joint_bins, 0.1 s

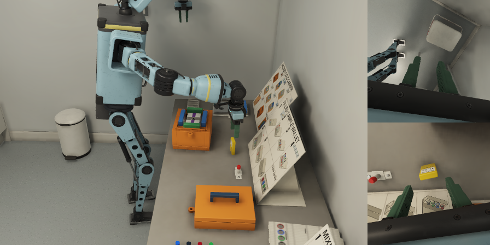R joints 85 71 -85 69 -91 80 2, 446 -600 123, 1 0 -100, 9 100 0, 62. L joints -18 120 32 97 116 -88 108, 412 443 356, 1 0 -100, 100 -6 1, 32. Torso joints 511. Base. Camera -41 -1970 1036, 15 84 -51, 98 -19 -2

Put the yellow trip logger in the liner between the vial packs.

126 128 128 129 128 126 129 144 128 128 128 128 128 128 128 73 128 128 128 128
